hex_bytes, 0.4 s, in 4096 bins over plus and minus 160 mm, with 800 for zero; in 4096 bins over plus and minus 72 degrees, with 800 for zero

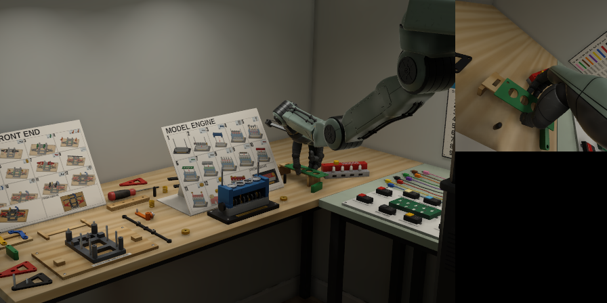R 283 774 2341, 1 100 1, 78 -1 63, 52, tips 20 21 149, 30 91 150, 8 91 150, -13 49 74. Base. Camera 1648, 0 29 96, 100 0 0

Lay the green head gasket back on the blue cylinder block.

80180378A800800800AD980080080080080080080080080080080F7CA800800800
